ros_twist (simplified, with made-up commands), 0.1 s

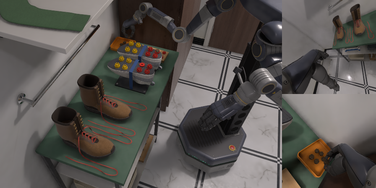R 560 -506 82, 0 0 -100, 95 -32 0, 16, tips 15 29 124, 25 60 126, 6 61 125, -10 43 56, -22 42 51. L 403 441 334, 0 0 -100, -100 0 0, 96, tips 15 12 123, 21 -106 124, 4 -106 125, -13 -107 122, -28 -104 102. Base. Camera 825 924 1144, -16 -63 -76, -97 23 1

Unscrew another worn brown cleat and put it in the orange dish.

right_twist: {linear: {x: -0.003, y: -0.004, z: -0.057}, angular: {x: 0.00, y: 0.00, z: 0.00}}
right_gripper: {position: 0.002}
right_thumb: {thumb_x: 0.000, thumb_y: 0.000, thumb_z: 0.000}
right_index: {index_x: 0.000, index_y: 0.000, index_z: 0.000}
right_middle: {middle_x: 0.000, middle_y: 0.000, middle_z: 0.000}
right_ring: {ring_x: 0.000, ring_y: 0.000, ring_z: 0.000}
right_little: {little_x: 0.000, little_y: 0.000, little_z: 0.000}
left_twist: {linear: {x: 0.000, y: 0.000, z: 0.000}, angular: {x: 0.00, y: 0.00, z: 0.00}}
left_gripper: {position: 0.096}
left_thumb: {thumb_x: 0.000, thumb_y: 0.000, thumb_z: 0.000}
left_index: {index_x: 0.000, index_y: 0.000, index_z: 0.000}
left_middle: {middle_x: 0.000, middle_y: 0.000, middle_z: 0.000}
left_ring: {ring_x: 0.000, ring_y: 0.000, ring_z: 0.000}
left_little: {little_x: 0.000, little_y: 0.000, little_z: 0.000}
cmd_vel: {linear: {x: 0.000, y: 0.000}, angular: {z: 0.00}}
